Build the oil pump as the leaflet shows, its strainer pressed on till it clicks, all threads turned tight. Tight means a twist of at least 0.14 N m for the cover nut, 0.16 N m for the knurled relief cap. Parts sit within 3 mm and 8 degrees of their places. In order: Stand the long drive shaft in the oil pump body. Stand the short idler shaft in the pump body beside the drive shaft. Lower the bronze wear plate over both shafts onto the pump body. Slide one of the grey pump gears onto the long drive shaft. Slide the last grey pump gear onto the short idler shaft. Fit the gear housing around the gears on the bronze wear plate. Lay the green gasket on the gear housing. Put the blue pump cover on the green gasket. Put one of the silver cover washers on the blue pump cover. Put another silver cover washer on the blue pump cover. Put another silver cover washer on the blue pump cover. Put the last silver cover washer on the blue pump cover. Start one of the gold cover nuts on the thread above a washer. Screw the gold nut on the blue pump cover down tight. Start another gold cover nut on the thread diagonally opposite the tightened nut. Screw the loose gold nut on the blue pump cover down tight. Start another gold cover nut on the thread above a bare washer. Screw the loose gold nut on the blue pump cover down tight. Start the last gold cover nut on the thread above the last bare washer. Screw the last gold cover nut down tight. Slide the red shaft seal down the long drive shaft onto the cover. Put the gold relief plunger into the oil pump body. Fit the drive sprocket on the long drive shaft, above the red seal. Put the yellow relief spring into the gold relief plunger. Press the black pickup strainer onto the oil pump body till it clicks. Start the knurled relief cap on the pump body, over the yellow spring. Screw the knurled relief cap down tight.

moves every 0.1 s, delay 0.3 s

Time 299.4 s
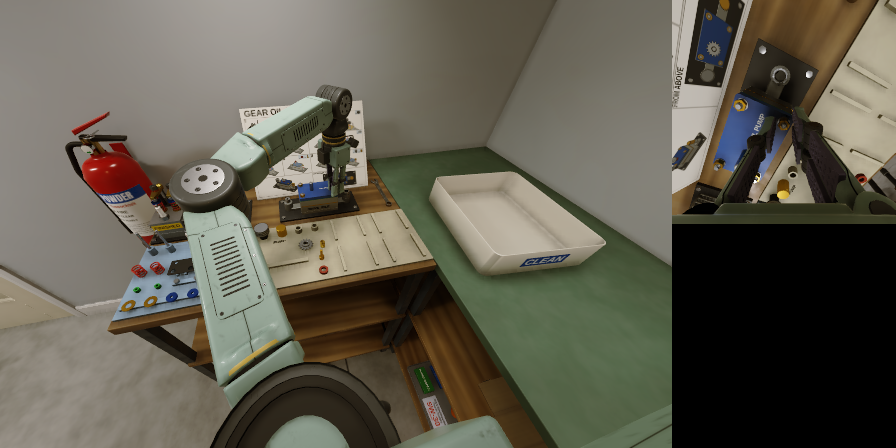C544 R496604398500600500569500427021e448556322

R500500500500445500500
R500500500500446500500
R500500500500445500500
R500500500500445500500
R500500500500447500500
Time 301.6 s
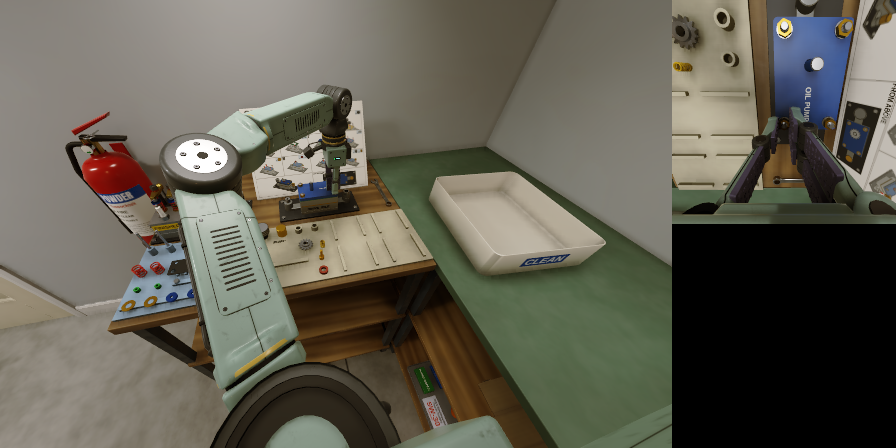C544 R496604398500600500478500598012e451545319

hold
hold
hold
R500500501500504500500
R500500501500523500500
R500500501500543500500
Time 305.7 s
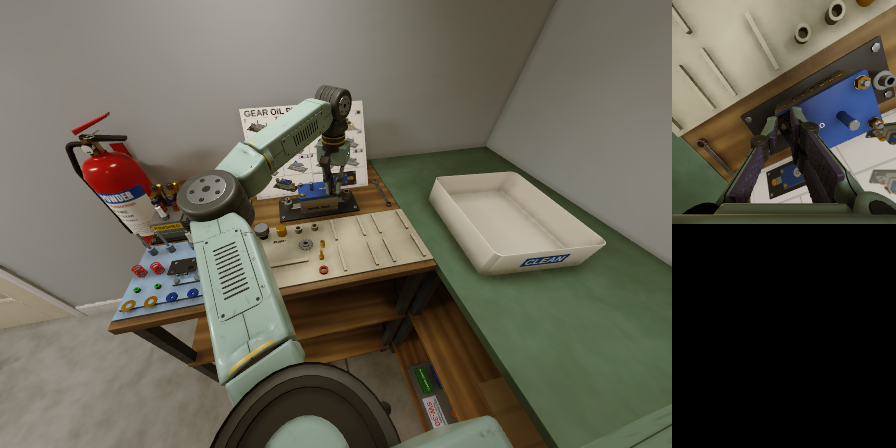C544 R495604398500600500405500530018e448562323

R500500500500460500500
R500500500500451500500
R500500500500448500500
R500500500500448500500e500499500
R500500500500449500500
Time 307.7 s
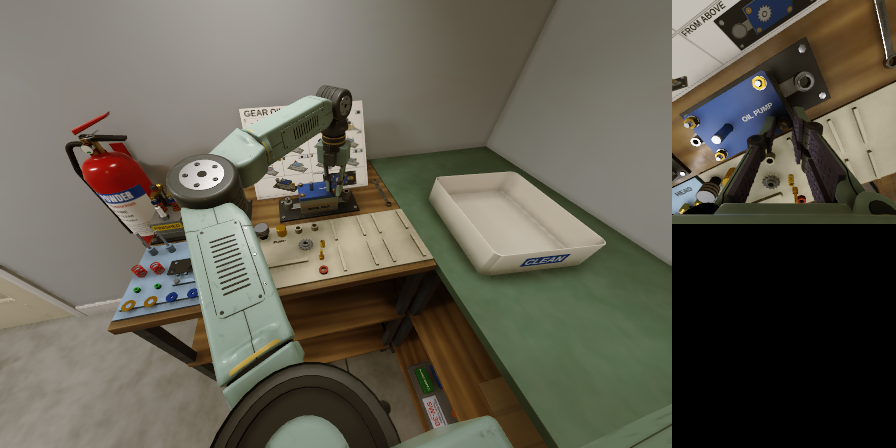C544 R496604398500600500596500472021e448554321

R500500500500451500500
R500500500500470500500
hold
hold
R500500500500500500500
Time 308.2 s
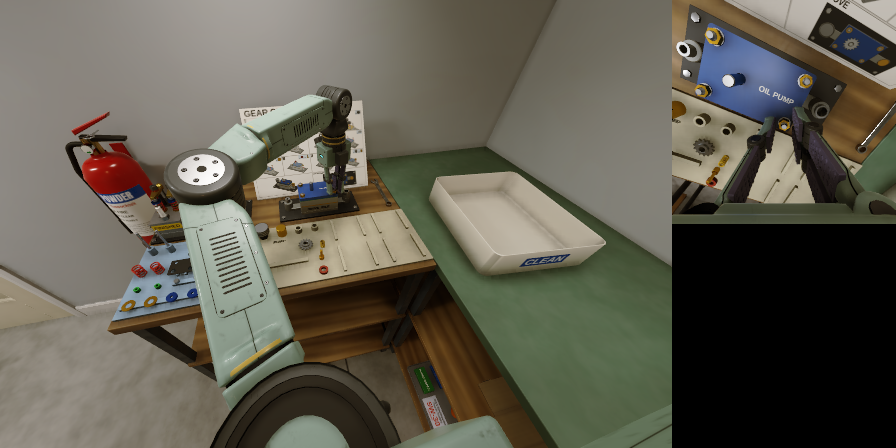C544 R496604398500600500576500565021e449551321

hold
R500500500500500500486
hold
hold
hold
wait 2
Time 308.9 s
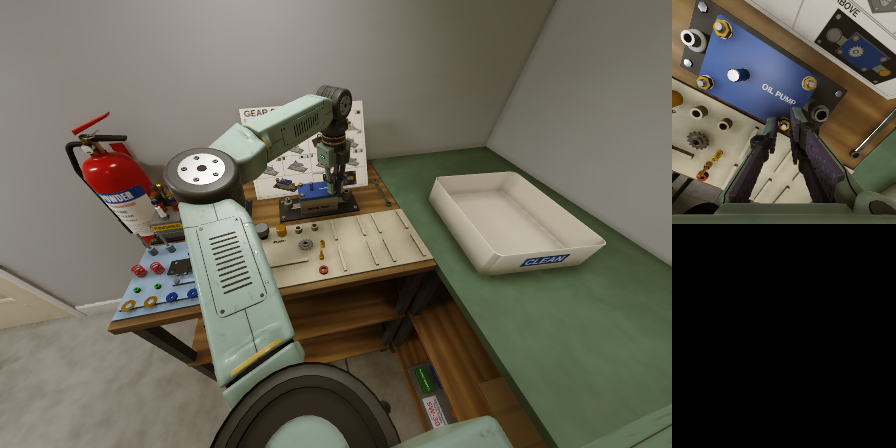C544 R496604398500600500574500568013e449551321

hold
hold
hold
hold
R500500500500504500500
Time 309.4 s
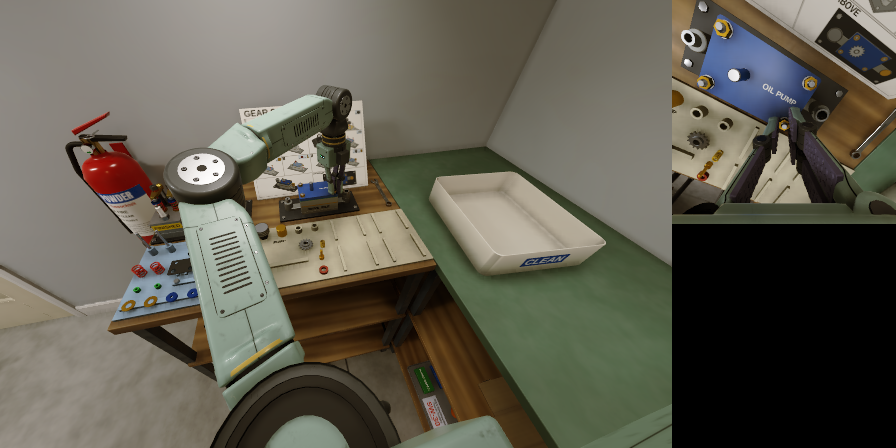C544 R496604398500600500574500568011e449551321

R500500500500521500500
R500500500500539500500
R500500500500548500500
R500500500500549500500
R500500500500550500500
R500500500500551500500
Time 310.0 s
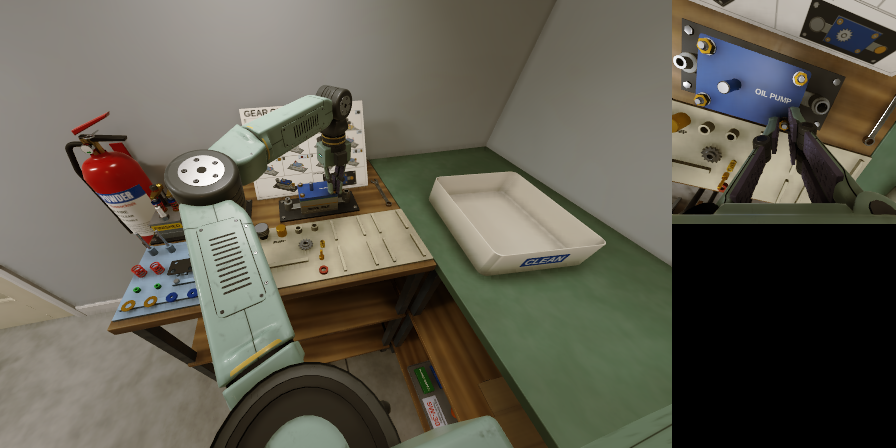C544 R495604397500600500590500543011e449552321

R500500500500550500500
R500500500500549500500
R500500500500549500500
R500500500500549500500
R500500500500549500500
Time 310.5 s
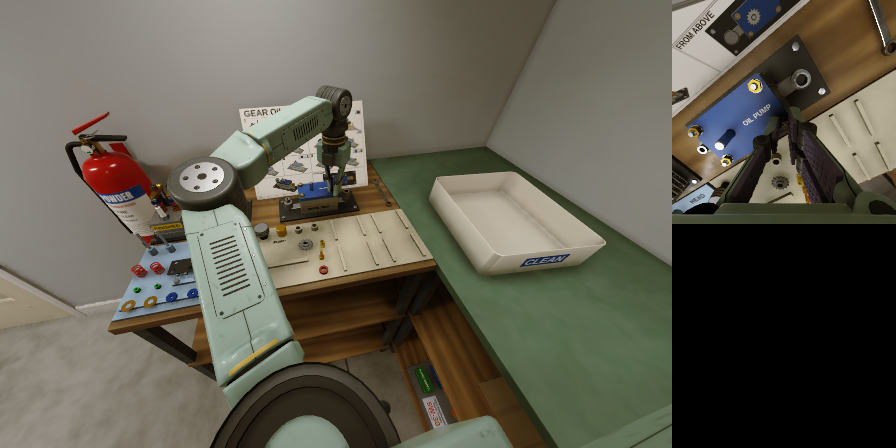C544 R495604398500600500588501453011e448555322

R500500500500549500500
R500500500499550500500
R500500500499550500500
R500500500500550500500
R500500499500549500500
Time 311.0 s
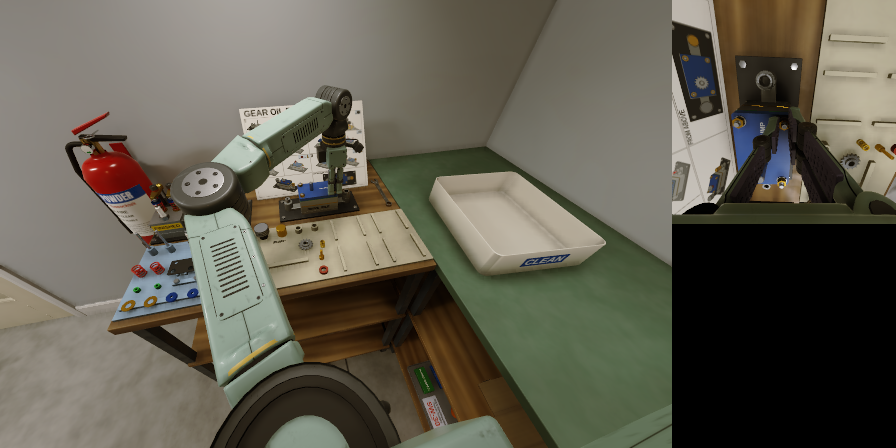C544 R496604398500600501517501401011e448558322

R500500500500550500500
R500500500500548500500
R499500500500530500500
hold
R499500500
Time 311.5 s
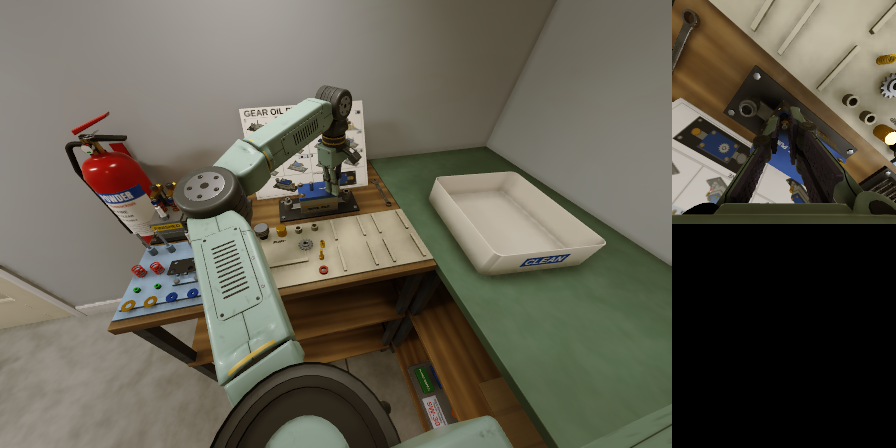C544 R496604398500600500431500427011e448560323

hold
R499500500500501500522
hold
hold
hold
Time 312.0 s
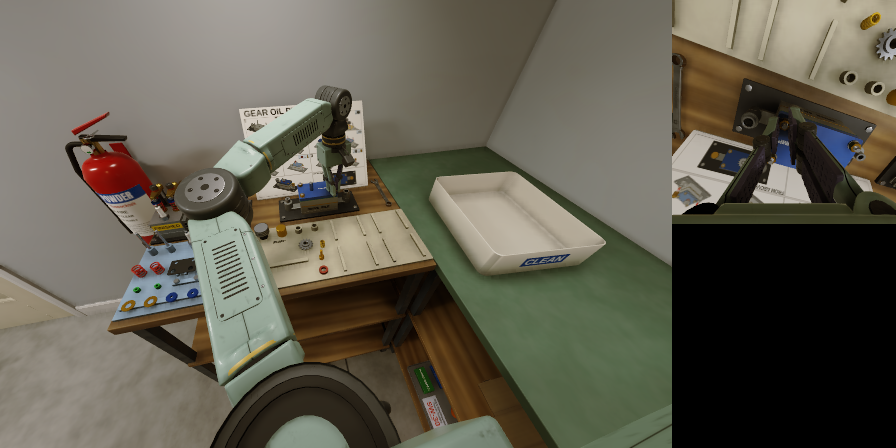C544 R496604398500600500415500447011e448561323

hold
hold
R500499500
R500492499
R500485495500497500500
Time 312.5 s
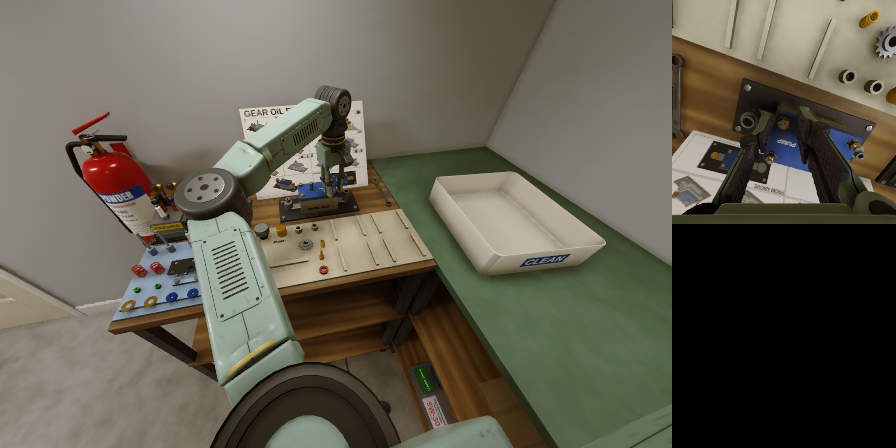C544 R495604398500600500415500448033e447561323

R499481481500489500500
R496482466500481500500
R495487455500475500500
R495493449499471500500
R495499447499470500500
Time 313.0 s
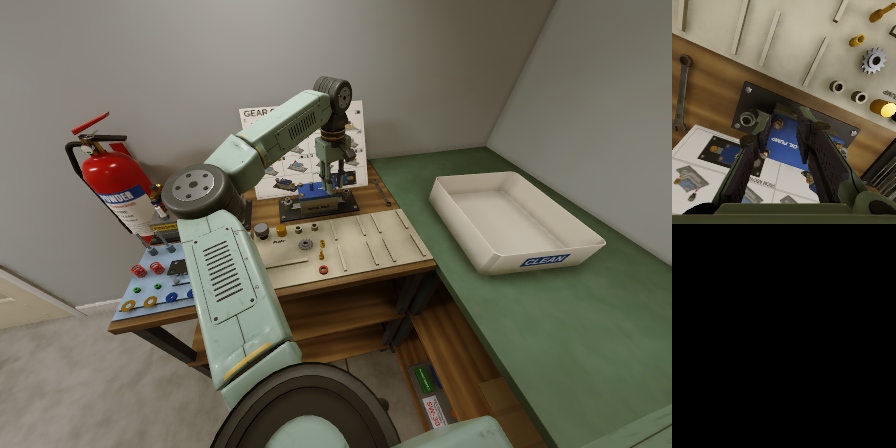C544 R495598392500600500421501439033e445558321

R494502447499470500500
R494505447499470499500
R494508445499469499500
R495512447499471499500
R495517449498472500500e478500468
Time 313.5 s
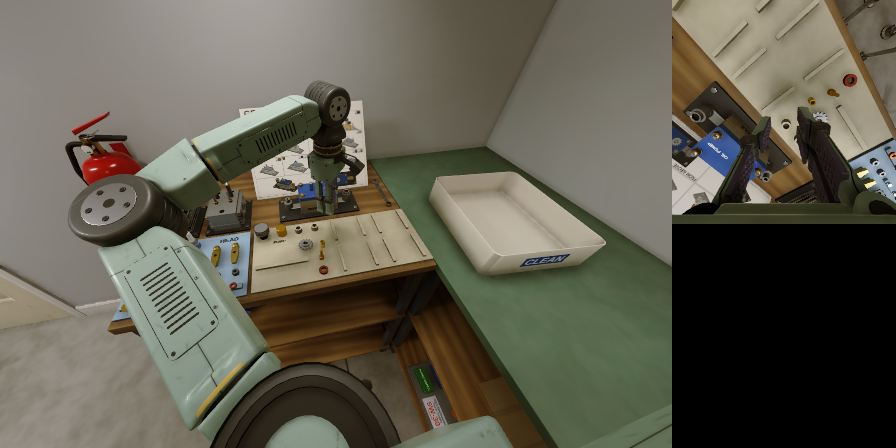C544 R492596365500600501463501407033e429553306

R495523455498474500500
R496527462499478499500
R498525475499486499500
R499518490499494500500
R500511497
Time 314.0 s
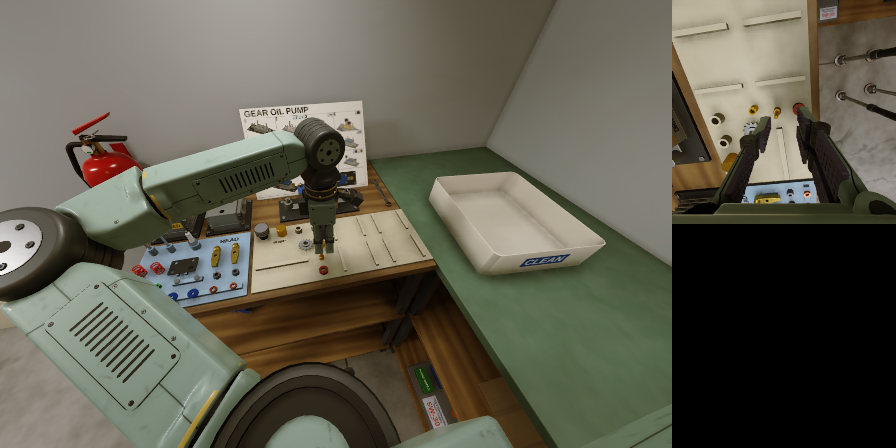C544 R489605339500600501513501401033e417552288

R500504499
R500501500
hold
hold
hold
hold
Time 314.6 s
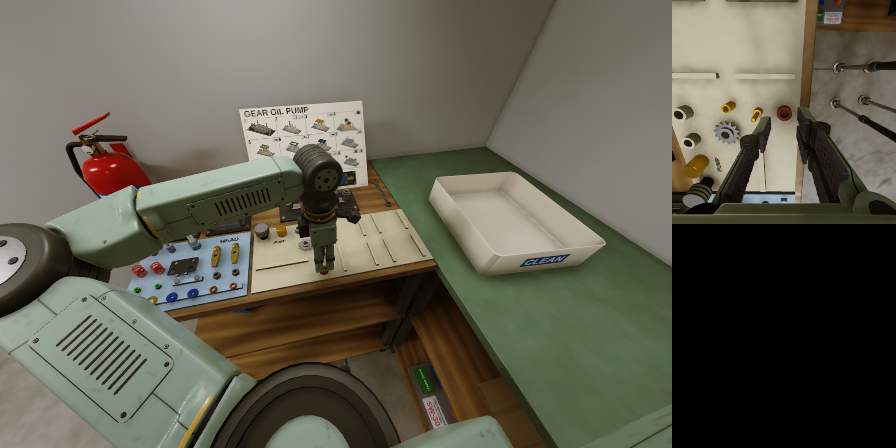C544 R489612334500600500522500402033e414554284

R500504500
R500509500
R500517500
R500522500
R500518500
R500510500
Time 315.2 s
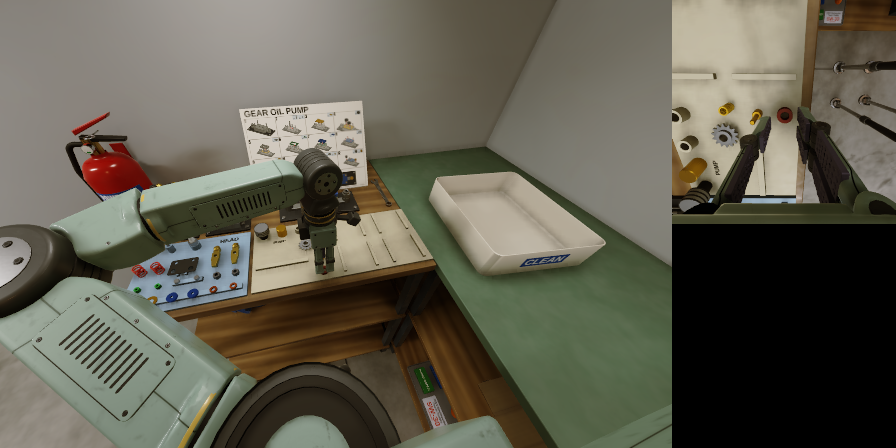C544 R489614334500600500522500402033e414555284

hold
hold
hold
R500500500500500500480
hold
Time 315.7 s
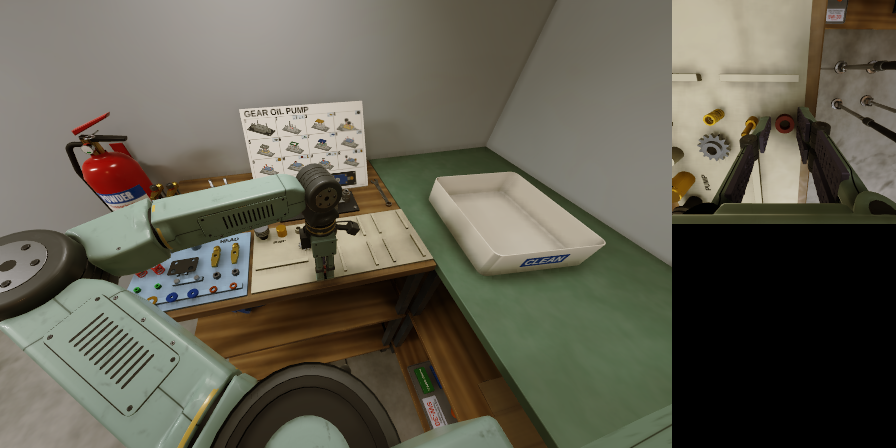C544 R489621334500600500522500402033e413558285

hold
hold
hold
hold
hold
hold
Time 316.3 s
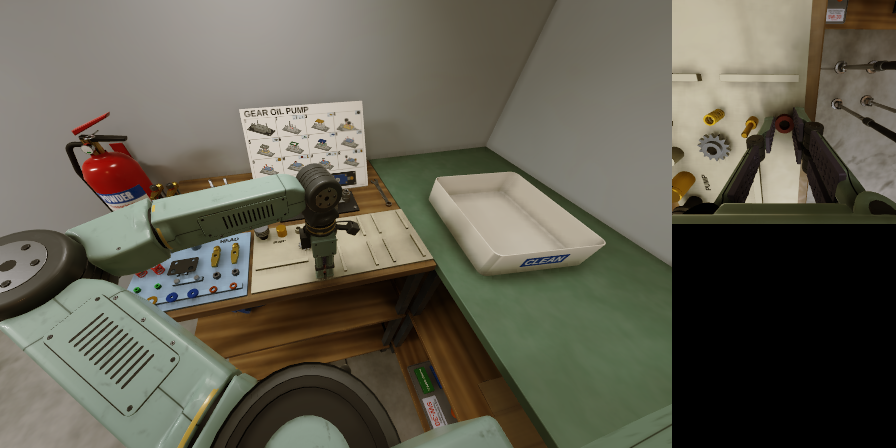C544 R489621334500600500522500402022e413558285

hold
hold
hold
hold
hold
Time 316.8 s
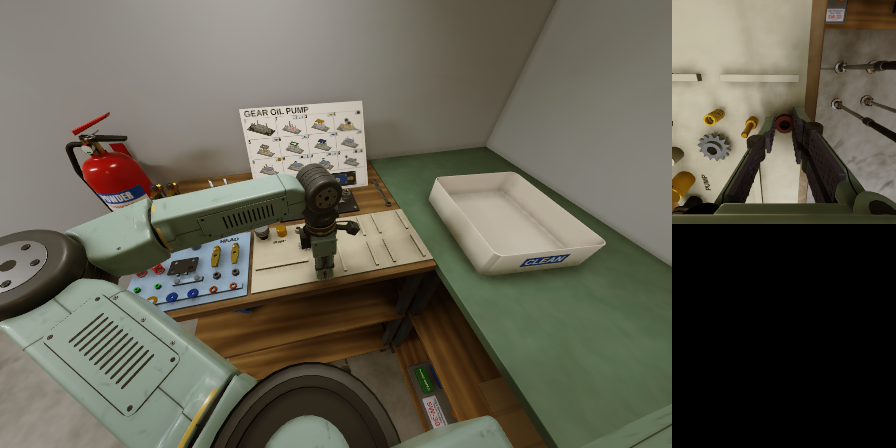C544 R489621334500600500522500402021e413558285

hold
R500496500
R500488500
R500478502
R499470507
R497466518
R494468531
R493472542
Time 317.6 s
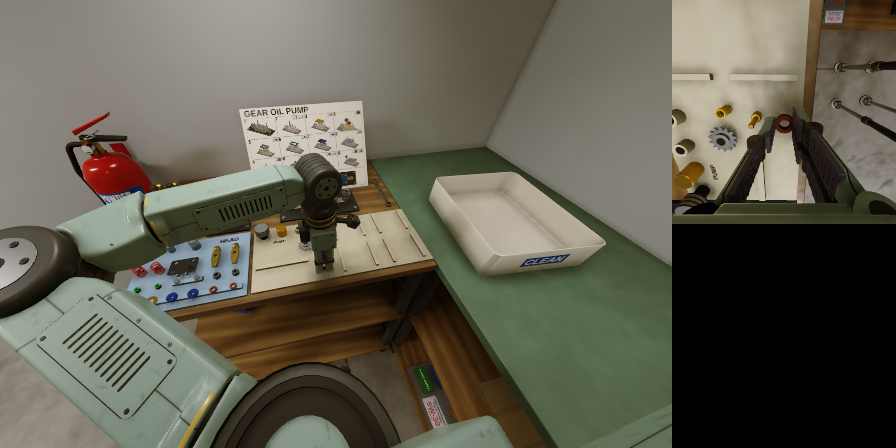C544 R489614335500600500522500402021e414556284

R492476547
R492480548
R491482550
R491485551
R490487551
